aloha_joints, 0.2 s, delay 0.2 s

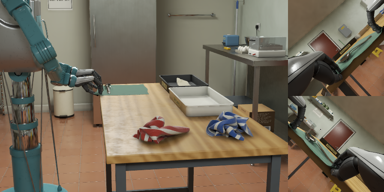R joints 35 36 -101 98 -52 -71 115, 403 -123 7, 59 8 -80, 79 11 60, 1, tips 16 41 122, 21 55 124, 5 59 124. L joints -12 11 -32 97 -74 -25 82, 404 97 8, 60 -8 -80, -79 11 -60, 6, tips 15 -36 124, 21 -56 126, 4 -58 126. Torso joints 459. Base. Camera 369 -2222 437, 13 97 -21, 99 -13 -1
[-0.211, 0.198, -0.555, 1.687, -1.300, -0.432, 1.436, 0.06, 0.015, -0.036, 0.124, 0.021, -0.056, 0.126, 0.004, -0.058, 0.126, 0.606, 0.625, -1.759, 1.713, -0.904, -1.232, 2.011, 0.01, 0.016, 0.041, 0.122, 0.021, 0.055, 0.124, 0.005, 0.059, 0.124, 0.459, 0.000, 0.000, 0.000]

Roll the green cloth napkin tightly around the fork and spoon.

[-0.198, 0.217, -0.579, 1.706, -1.201, -0.466, 1.360, 0.00, 0.015, -0.043, 0.125, 0.021, -0.048, 0.125, 0.004, -0.049, 0.126, 0.613, 0.633, -1.754, 1.735, -0.873, -1.225, 1.988, 0.00, 0.017, 0.046, 0.121, 0.020, 0.050, 0.123, 0.005, 0.057, 0.124, 0.459, 0.000, 0.000, 0.000]
